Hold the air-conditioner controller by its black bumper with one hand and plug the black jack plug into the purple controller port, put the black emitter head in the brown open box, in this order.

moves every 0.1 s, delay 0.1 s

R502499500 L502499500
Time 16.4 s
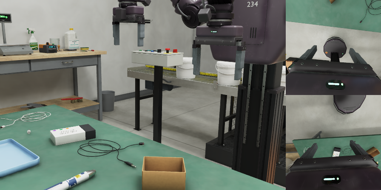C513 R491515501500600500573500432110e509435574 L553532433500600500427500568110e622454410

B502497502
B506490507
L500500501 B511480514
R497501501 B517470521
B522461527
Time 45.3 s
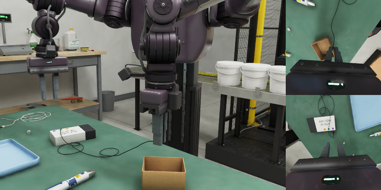C513 R432555460499600500414499449024e406466526 L515566395500600500551500586008e578466421

L506504481500508501500
L504503489499505501500
L502501495499503500500
L502499498
L501499500
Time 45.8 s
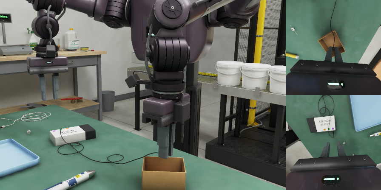C513 R432555460499600500414499449024e406466526 L517568387500600499561501579008e577467421

hold
hold
L501510501
L501520500e495519496
L501525499e494522496
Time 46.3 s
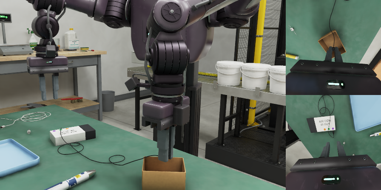C513 R432555460500600500414499449024e406466526 L517572387500600500561500579008e576470420

L501525499e492517498
L501522500
L501516500
L501510500
L501505500500500500513
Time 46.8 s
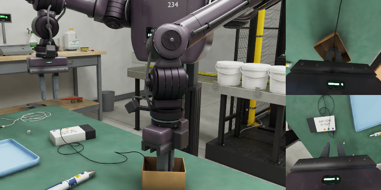C513 R432555460499600500414499449024e406467526 L517583386500600499561500579008e574477419

L501502501
hold
hold
hold
hold
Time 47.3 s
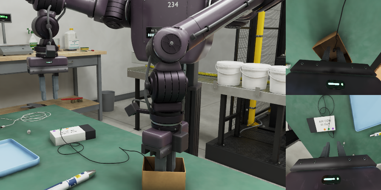C513 R432555460500600500414500449024e406467526 L517584387500600500561500579021e574477419

hold
hold
L502488501
L502476501
L501466501
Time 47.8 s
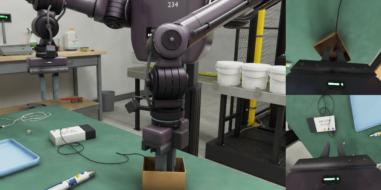C513 R432555460500600500414500449024e406467526 L517579386500600500561500579021e575474419

L501461501
L501460500
L501465501
L501471501
L501477501e498488503
